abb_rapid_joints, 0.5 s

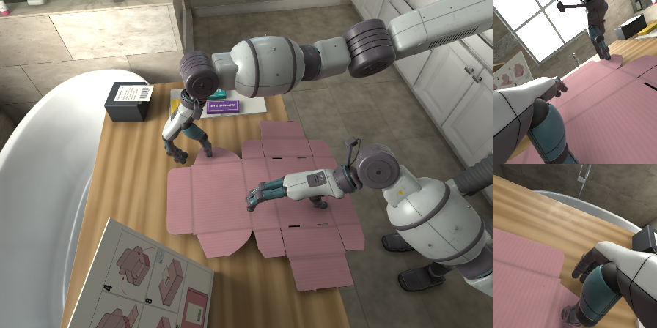R joints 85 7 -27 37 26 -77 24, 985 -151 41, -28 17 -94, 94 -17 -31, 61, tips 22 17 153, 30 98 155, 6 98 155. L joints 48 20 -38 108 -3 -74 42, 759 46 25, 30 0 -95, -95 2 -30, 119, tips 21 44 130, 30 -160 130, 6 -160 132. Torso joints 494. Base. Camera 897 404 723, -7 -59 -81, -99 14 -2
T_ROB_R: MoveAbsJ [85.2,6.8,-26.9,37.2,25.6,-77.2,24.0], vmax, fine, tool0;
T_ROB_R: g_MoveTo 60.6;
T_ROB_R: Set_thumb [21.8,17.0,153.3];
T_ROB_R: Set_index [29.8,97.8,154.7];
T_ROB_R: Set_middle [5.9,98.2,154.5];
T_ROB_L: MoveAbsJ [47.5,20.2,-38.2,108.4,-2.9,-73.9,42.4], vmax, fine, tool0;
T_ROB_L: g_MoveTo 119.0;
T_ROB_L: Set_thumb [20.7,44.3,130.1];
T_ROB_L: Set_index [29.9,-160.1,130.4];
T_ROB_L: Set_middle [6.0,-159.7,131.6];
Set_torso [493.7];
Set_base [0.0,0.0,0.0];

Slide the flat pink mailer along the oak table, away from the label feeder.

T_ROB_R: MoveAbsJ [80.9,8.8,-26.7,46.5,25.4,-81.3,26.5], vmax, fine, tool0;
T_ROB_R: g_MoveTo 60.3;
T_ROB_R: Set_thumb [21.7,16.9,153.3];
T_ROB_R: Set_index [29.7,97.9,154.8];
T_ROB_R: Set_middle [5.9,98.1,154.6];
T_ROB_L: MoveAbsJ [47.0,20.3,-38.4,108.3,-4.2,-72.5,43.0], vmax, fine, tool0;
T_ROB_L: Set_thumb [21.3,40.5,133.5];
T_ROB_L: Set_index [29.8,-159.3,130.1];
T_ROB_L: Set_middle [6.1,-160.0,131.5];
Set_base [-0.1,0.0,0.0];
